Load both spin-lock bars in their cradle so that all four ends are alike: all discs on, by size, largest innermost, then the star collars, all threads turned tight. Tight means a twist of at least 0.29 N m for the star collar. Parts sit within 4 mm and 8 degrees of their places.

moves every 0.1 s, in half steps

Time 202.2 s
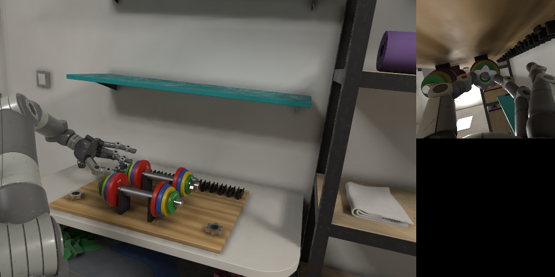C514 R424608531590541483530473591033t500470676i530595677m500526678r470594676e377547451

hold
hold
hold
hold
R502498499
hold
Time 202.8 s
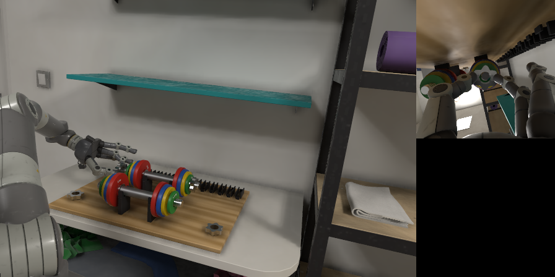C514 R424608531590541483530473592033t500470676i530595677m500526678r470594676e378547451

hold
hold
R509500499
R517502496
R518500495
R514498495503500498500
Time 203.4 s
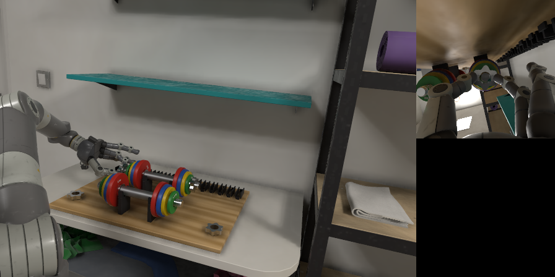C514 R427608531590541483530473592033t500470676i530595677m500526678r470594676e379546451

R507498495515500494500
R507498495526500492500
R507498495532500490500
R507498495534500489500
R507498495532500490500
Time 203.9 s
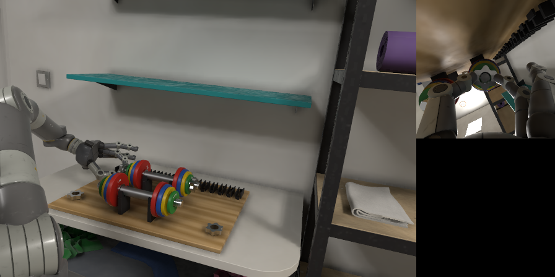C514 R427609530593537493526450583033t500470675i530595677m500526678r470594676e376542446

R507500495532500490500
R507500495534502489500
R507500495534502489500
R507500495531500488500
R507500495531500488500
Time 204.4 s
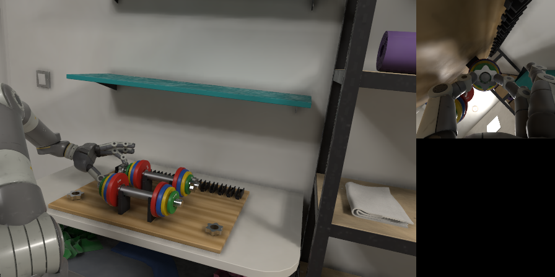C514 R427609530596528502520425563033t500470675i530595677m500526678r470594676e373541443

R507500495534500489500
R507500495532500490500
R503500498520502494500
R500498500
R496498501
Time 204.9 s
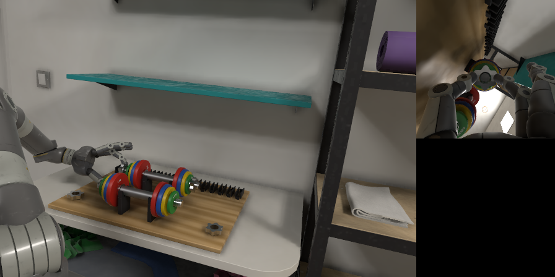C514 R427609530598521507515413546033t500470675i530595677m500526678r470594676e369542442

R494498502
R493498500
R493498500500498500500
hold
hold
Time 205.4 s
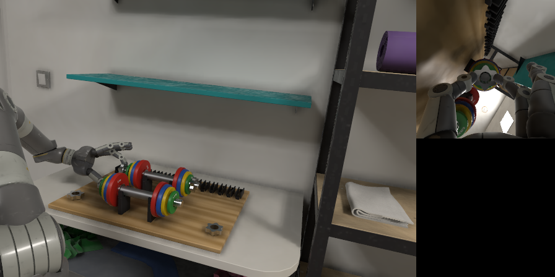C514 R427609530598520507515413546033t500470676i530595677m500526678r470594676e369543441

Rt500516495m500475491
Rt500499500m500499500
Rt500499500m500501500
Rt500498500m500502500
R496500501t500498499m500503499
R500500500t500493499i500508496m500508499r500509496
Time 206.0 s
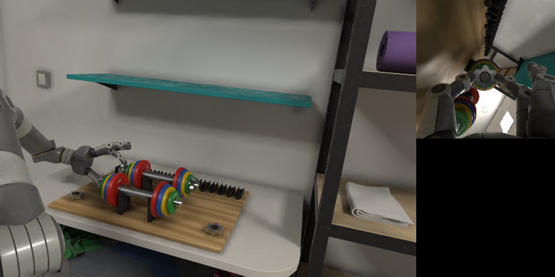C514 R426609530598520508515412546041t500466676i530595676m500530678r470595676e369543441

Rt500483500i500517491m500517500r500519490
Rt500477500i500518489m500523500r500520488
Rt500476500i500515490m500524500r500516489
Rt500484500i500511491r500513490
Ri500510492r500509493
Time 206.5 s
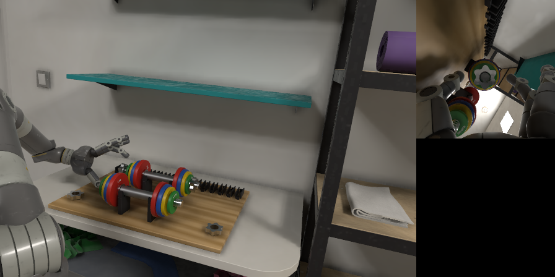C514 R426609530598520508515413546094t500441676i530617663m500557678r470619662e369543441

Ri500507494
Ri500505496r500503498
hold
hold
hold
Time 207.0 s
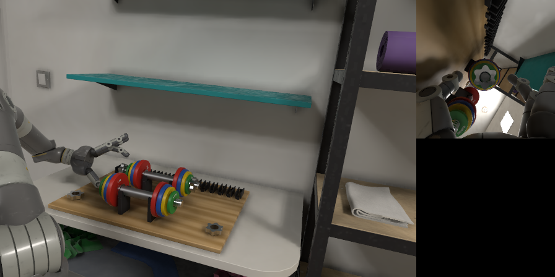C514 R426609530598520508515413546100t500437676i530625657m500560678r470623658e369543441

R505500507498504504500
R515504519495512511500r500502498
R522506529493516515500
R524502532492516517500
R526494531492516517500
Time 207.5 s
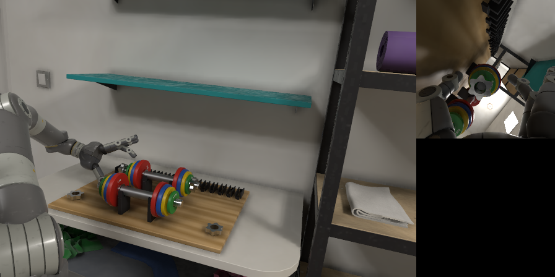C514 R431609536595532494531418548100t500437676i530625657m500560678r470623659e374547449

R529490531492516517500
R529488531494516516500
R528484530494516516500
R520482518495512513500
R509482503
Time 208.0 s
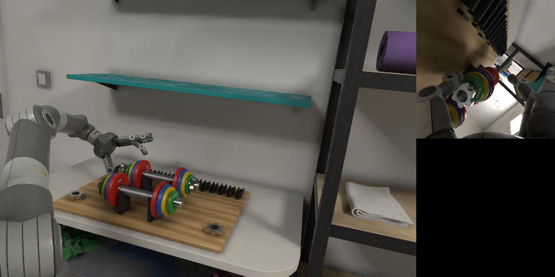C514 R437606543587544479548426548100t500437676i530625657m500560678r470623659e385556460

R501482494
R499484498
R502482506
R506472513t500502500
R506464513
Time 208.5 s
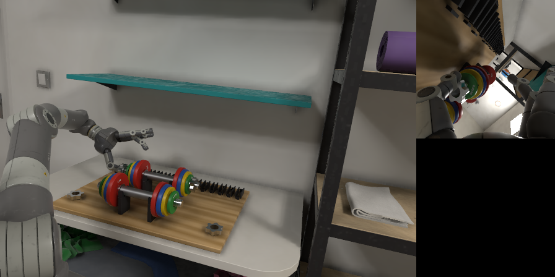C514 R437602544588544480548426547103t500434676i530625657m500560678r470623659e386556460

R507458507t500505500
R504456495t500505500
R499454481496500501500t500506500
R496462469
R493474468t500498500
